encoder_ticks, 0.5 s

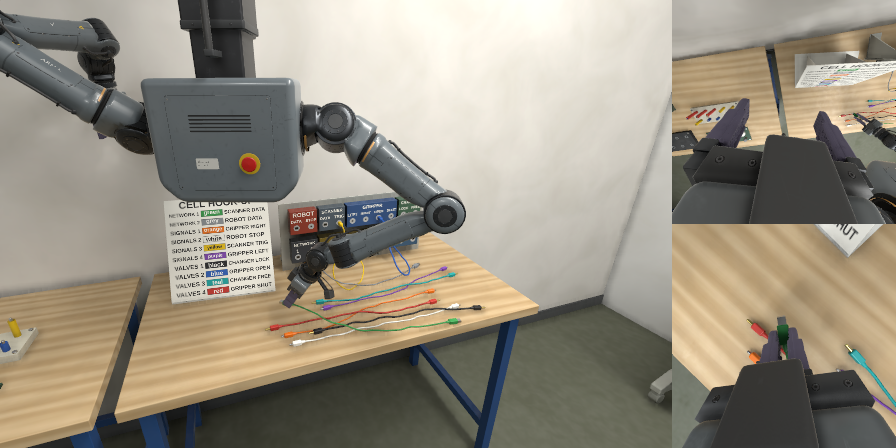R joints -25 58 -67 129 9 -36 -2, 67 -98 79, 17 50 -85, 94 -33 0, 15. L joints 38 137 -12 135 -77 47 123, 243 438 572, 10 -1 -99, 2 -100 2, 94. Torso joints 589. Base. Camera -850 -263 714, 93 2 -38, 2 -100 0
1767,2704,1286,3514,2156,1640,2025,15,2479,3605,1917,3582,1174,2583,3450,94,589,0,0,2048

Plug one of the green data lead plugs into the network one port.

1815,2640,1350,3522,2193,1546,2185,0,2479,3606,1918,3581,1173,2585,3448,94,588,0,0,2048
